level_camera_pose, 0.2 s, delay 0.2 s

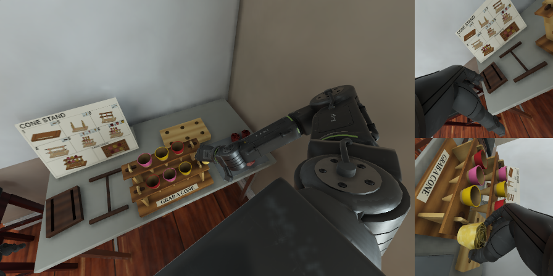R -7 579 361, 4 82 57, -100 0 7, 32, tips 13 8 104, 12 69 105, 5 36 59, -8 34 52, -18 33 47. L -471 512 -5, 0 100 0, 57 0 -82, 81, tips 13 10 103, 18 -89 104, 3 -89 105, -11 -90 102, -24 -88 86. Base. Head -34 52. Camera 774, 0 78 62, 100 0 0
R498645340504582557400500507032t500500500i500500500m500500500r500500500l500500500 L382628249500600500557500418081t500500500i500500500m500500500r500500500l500500500 B500500500 E500500

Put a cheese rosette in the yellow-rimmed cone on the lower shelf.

R477641332504582557400500507018t500504500i500497500r499500501l501500500 E501500
